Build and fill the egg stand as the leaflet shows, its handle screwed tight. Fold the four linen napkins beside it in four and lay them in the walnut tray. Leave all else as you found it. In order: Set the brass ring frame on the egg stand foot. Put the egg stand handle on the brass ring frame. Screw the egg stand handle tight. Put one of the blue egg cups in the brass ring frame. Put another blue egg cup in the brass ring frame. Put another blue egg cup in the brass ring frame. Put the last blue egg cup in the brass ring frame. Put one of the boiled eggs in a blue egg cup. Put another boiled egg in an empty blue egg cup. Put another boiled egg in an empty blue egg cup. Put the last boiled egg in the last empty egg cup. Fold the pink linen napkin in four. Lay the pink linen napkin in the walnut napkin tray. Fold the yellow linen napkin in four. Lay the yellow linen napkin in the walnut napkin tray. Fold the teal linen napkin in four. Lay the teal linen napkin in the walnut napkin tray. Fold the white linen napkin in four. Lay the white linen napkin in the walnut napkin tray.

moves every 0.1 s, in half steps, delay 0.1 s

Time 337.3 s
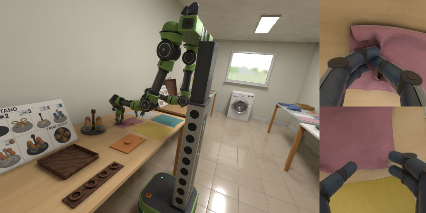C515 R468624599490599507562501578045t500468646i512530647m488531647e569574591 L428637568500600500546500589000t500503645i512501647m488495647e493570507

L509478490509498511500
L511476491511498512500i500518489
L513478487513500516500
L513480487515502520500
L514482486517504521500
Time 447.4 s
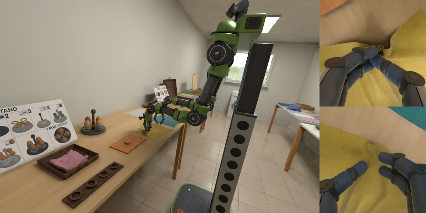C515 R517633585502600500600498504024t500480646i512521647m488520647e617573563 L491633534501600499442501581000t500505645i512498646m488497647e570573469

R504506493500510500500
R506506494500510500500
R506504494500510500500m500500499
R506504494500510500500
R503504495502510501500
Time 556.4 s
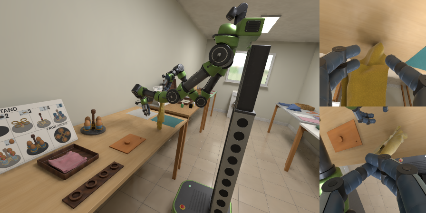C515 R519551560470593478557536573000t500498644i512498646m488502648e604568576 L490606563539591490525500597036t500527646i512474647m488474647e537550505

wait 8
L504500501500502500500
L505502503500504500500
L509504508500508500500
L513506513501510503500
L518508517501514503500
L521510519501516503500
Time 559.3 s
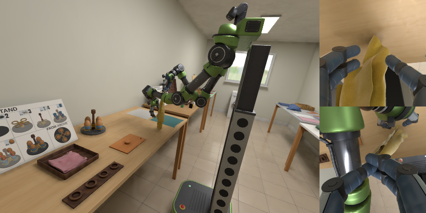C515 R519551560470593478557536573000t500498644i512498646m488502648e604568576 L508611569520595477570502572036t500527646i512474647m488474647e548554510

L498498470
L492500473
L490498476
L491498482
L493498488
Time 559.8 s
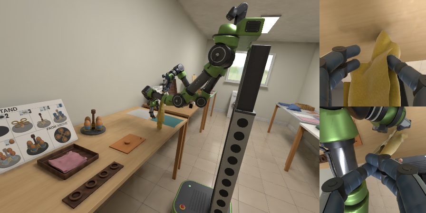C515 R519551560470593478557536573000t500498644i512498646m488502648e604568576 L507611563521595477570502572036t500527646i512474647m488474647e549556507

hold
hold
hold
Lt500495500i500504500m500504500
Li500505500m500505500
L503500502t500494500i500505500m500505500
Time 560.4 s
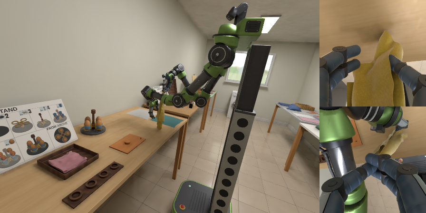C515 R519551560470593478557536573000t500498644i512498646m488502648e604568576 L506611562521595477570502572032t500525646i512476647m488476647e549556506

L505500503t500494500i500505500m500505500
L504498505t500494500i500505500m500505500
L504498505t500494500i500505500m500505500
L504498505t500494500i500505500m500505500
L504500505t500494500i500505500m500505500
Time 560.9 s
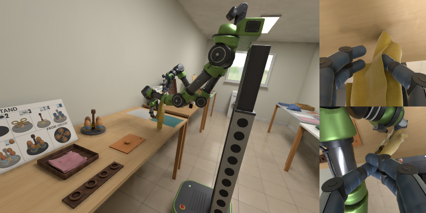C515 R519551560470593478557536573000t500498644i512498646m488502648e604568576 L507611563521595477570502572016t500516646i512483647m488483647e549556507

L504498505t500494500i500505500m500505500
L504498505t500494500i500505500m500505500
L504498505t500494500i500505500m500505500
Lt500495500i500505500m500505500
L503500502t500494500i500505500m500505500
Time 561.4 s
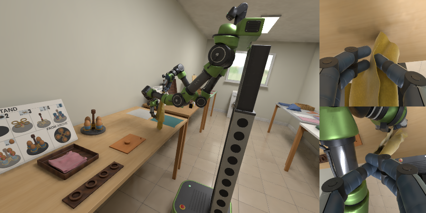C515 R519551560470593478557536573000t500498644i512498646m488502648e604568576 L507611564521595477570502572000t500507646i512490647m488490647e549556507

L503500502t500494500i500505500m500505500
Li500506500m500506500
Li500507499m500507499
Lt500496498i500505499m500505499
Lt500487493i500509495m500510495
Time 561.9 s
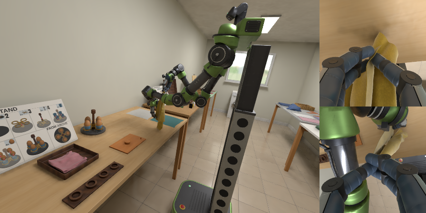C515 R519551560470593478557536573000t500498644i512498646m488502648e604568576 L507611565521595477570502572000t500505648i512494648m488493648e548556508

Lt500478487i500516491m500516491
Lt500472482i500521488m500521488
Li500520489
Lt500474484
hold
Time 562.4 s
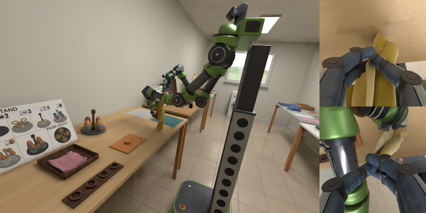C515 R519551560470593478557536573000t500498644i512498646m488502648e604568576 L507611565521595477570502572000t500504646i512495647m488494647e549556508

hold
hold
hold
hold
hold
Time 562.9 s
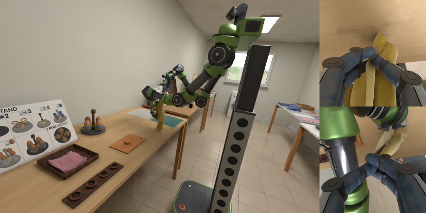C515 R519551560470593478557536573000t500498644i512498646m488502648e604568576 L507611565521595477570502572000t500504646i512495647m488494647e549556508

hold
hold
hold
hold
hold
hold
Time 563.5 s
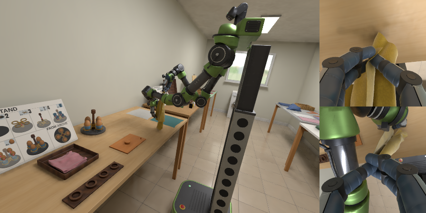C515 R519551560470593478557536573000t500498644i512498646m488502648e604568576 L507611565521595477570502572000t500503646i512495647m488494647e549556508

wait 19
L499498497
R503498499500502500500 L499498494500496500500
R503498499501502498500 L495498489501492503500
R504500501501504498500 L494496484501488503500
R503500502499506497500 L488496478503482502500
R505500503499508497500 L485494473503476502500
R506500506499508494500 L484492467503472502500
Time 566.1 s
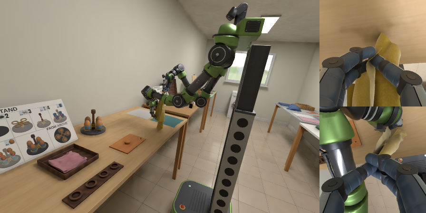C515 R519551560470593479559536572000t500498644i512498646m488502648e604568576 L506611563521595479565503576000t500503646i512495647m488494647e549557505

R507500507499510494500 L483490464503470502500
R509502508500510493500 L486486464505468503500
R509502511498514492500 L486486464505466503500
R511504512498514492500 L486484464504466505500
R513504513498516492500 L486484464504466505500
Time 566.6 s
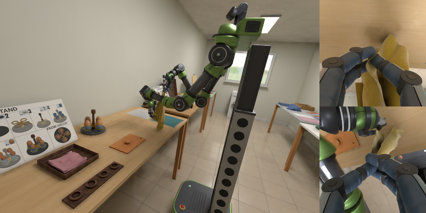C515 R520552562473594480566533567000t500498644i512498646m488502648e604568576 L502609556523596487547501588000t500503646i512495647m488494647e552561498

R513504516500518493500 L490482464504468505500
R513504516500518493500 L491478463504468505500
R515506517501518491500 L496474463504470505500
R518506517501516491500 L499472463504470505500
R518508517501516491500 L502470465504472505500
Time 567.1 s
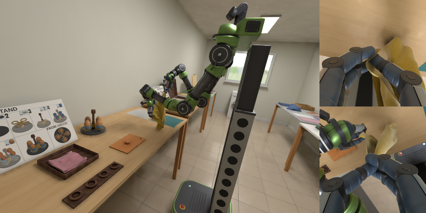C515 R522553566476595482576530558000t500498644i512498646m488502648e606569576 L499605549522597495524499597000t500503646i512495647m488494647e556565491

R519508518500516493500 L505470465502474504500
R518508517500516493500 L506468466502476504500
R519508518500516493500 L508468467502476504500
R518508517500516493500 L508466470501476506500
R518508517502516494500 L510466471501476506500
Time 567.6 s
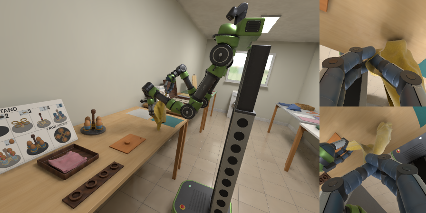C515 R526555569480597485584525549000t500498644i512498646m488502648e608570576 L499599542519598502505497600000t500503646i512495647m488494647e562568485

R518508517502514494500 L512464472502476504500
R519508515502514494500 L515464471502476504500
R519510515502514494500 L515464474502476504500
R519510515502514494500 L516464477502474504500
R519510515502512494500 L516462480501476506500
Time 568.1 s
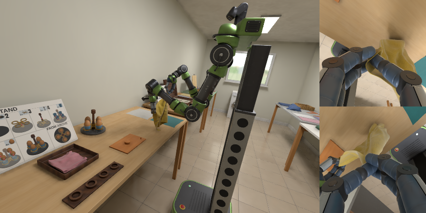C515 R529557573483598487590521539000t500498644i512498646m488502648e611570576 L501592536515599506488496599000t500503646i512495647m488494647e568571481

R519510515502512494500 L518462481501478506500
R519510515503512495500 L518460481499480504500
R519512515503512495500 L520460482499480504500
R519512515502512497500 L520460482499480504500
R519512515501512496500 L521462483499482504500
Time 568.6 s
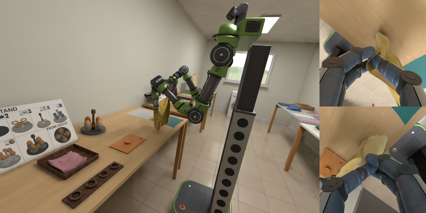C515 R533559576486599490594516531000t500498644i512498646m488502648e614571576 L504584531510599509472494596000t500503646i512495647m488494647e572572479

R520512513501512496500 L521462483499482504500
R518512512502510494500 L523462484499482504500
R518510512503510495500 L522460486499482504500
R517510511502510497500 L522460486499482504500
R515510510502508497500 L522462486499482504500
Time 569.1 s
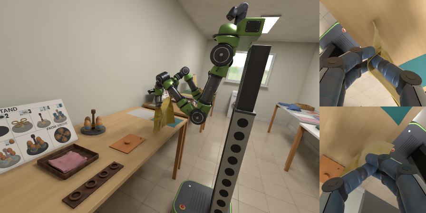C515 R537562579489599492596513524000t500498644i512498646m488502648e617572575 L508576528505599510459493591000t500503646i512495647m488494647e576573477

R513510509502508497500 L522462486499482504500
R512506508502506497500 L523464487499484504500
R513506506501506498500 L521466490499486504500
R511504505 L518472491501488503500
R509504504501504498500 L514478493499492502500
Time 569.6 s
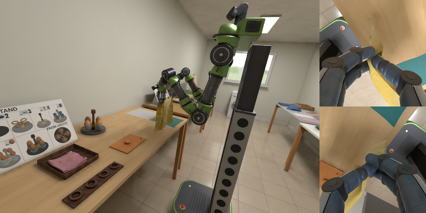C515 R539564581491599494598510519000t500498644i512498646m488502648e620573575 L512568525501599510448491585000t500503646i512495647m488494647e578573477

L511484495499494502500
R503502502 L507488497
hold
L502496497500498500500
hold
